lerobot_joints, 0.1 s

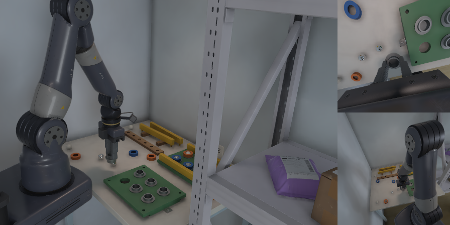R joints 6 25 124 1 30 11, 334 -25 883, 0 1 -100, -31 -95 -1, 31. Torso joints 515. Base. Camera -501 -753 1481, 81 47 -36, 52 -85 5
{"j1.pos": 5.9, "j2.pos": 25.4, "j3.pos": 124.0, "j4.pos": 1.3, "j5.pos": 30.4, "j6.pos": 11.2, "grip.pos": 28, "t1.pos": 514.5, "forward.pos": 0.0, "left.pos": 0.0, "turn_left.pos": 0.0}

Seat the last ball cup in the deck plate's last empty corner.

{"j1.pos": 16.8, "j2.pos": 24.9, "j3.pos": 125.7, "j4.pos": 0.4, "j5.pos": 29.4, "j6.pos": 1.0, "grip.pos": 0, "t1.pos": 514.5, "forward.pos": -0.2, "left.pos": 0.1, "turn_left.pos": 0.0}
